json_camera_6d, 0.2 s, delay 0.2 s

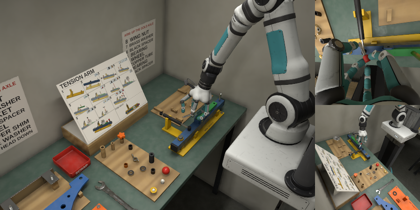R 173 40 1269, -25 82 51, 96 29 0, 63, tips 0 -49 146, 14 -2 145, 20 28 146, -20 28 146, -14 -2 145. Base. Camera 953, 2 -79 -61
{"arm": {"position": [0.173, 0.040, 1.269], "rotation": [0.149, -0.492, 0.858, 0.956, 0.294, 0.002], "gripper": 0.063, "thumb": [0.000, -0.049, 0.146], "index": [0.014, -0.002, 0.145], "middle": [0.020, 0.028, 0.146], "ring": [-0.020, 0.028, 0.146], "little": [-0.014, -0.002, 0.145]}, "base": [0.000, 0.000, 0.000]}

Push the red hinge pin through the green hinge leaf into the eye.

{"arm": {"position": [0.222, 0.051, 1.272], "rotation": [0.390, -0.356, 0.849, 0.790, 0.602, -0.111], "gripper": 0.062, "thumb": [0.000, -0.049, 0.146], "index": [0.002, -0.001, 0.138], "middle": [0.020, 0.028, 0.146], "ring": [-0.020, 0.028, 0.146], "little": [-0.002, -0.001, 0.139]}, "base": [0.000, 0.000, 0.000]}
